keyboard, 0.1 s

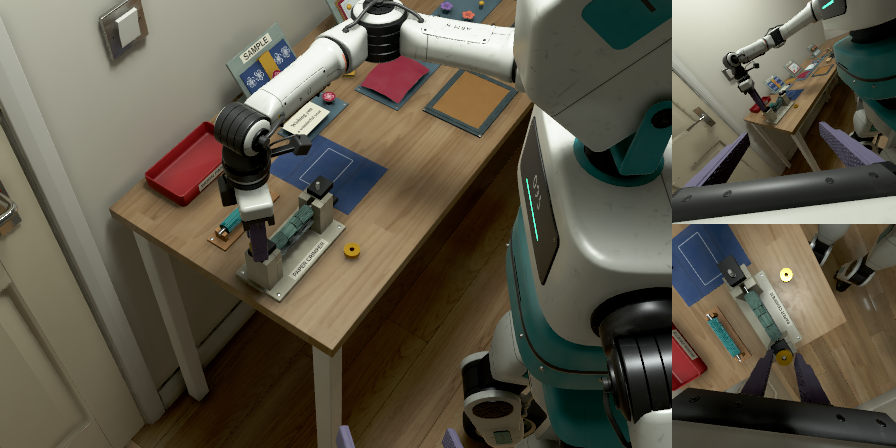R -130 1016 748, 0 100 0, 26 0 -97, 39. L 74 897 364, -21 37 90, 95 30 10, 128. Base. Camera 1956, 0 79 61, 100 0 0

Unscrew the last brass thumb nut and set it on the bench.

R> f1 s1 e13
